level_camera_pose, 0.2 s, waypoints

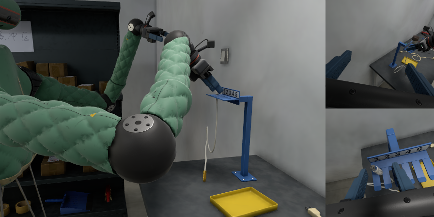R 187 99 900, 67 73 15, 20 1 -98, 50. L 24 -104 1285, 79 31 -53, -59 13 -80, 110. Camera 1223, 0 19 98, 100 0 0
R547525475567573515520501402050 L506474571579531447441513420110

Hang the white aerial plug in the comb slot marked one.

R544522475567573515520501402050
